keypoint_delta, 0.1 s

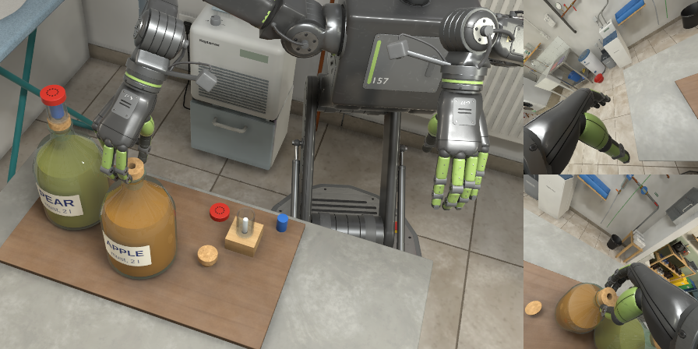R -161 769 690, -2 100 0, -51 -1 -86, 31, tips 16 23 124, 24 69 125, 6 70 125, -10 43 56, -22 42 51. L 321 707 648, 0 100 0, 1 0 100, 96, tips 15 12 123, 21 -106 124, 4 -106 125, -13 -107 122, -28 -104 102. Camera 1033, 5 75 66, 100 -7 0

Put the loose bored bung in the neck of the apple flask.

R500500500502501504497501496t500498500i500502500m500502500r500500500l500500500 L500500500500500500500500500
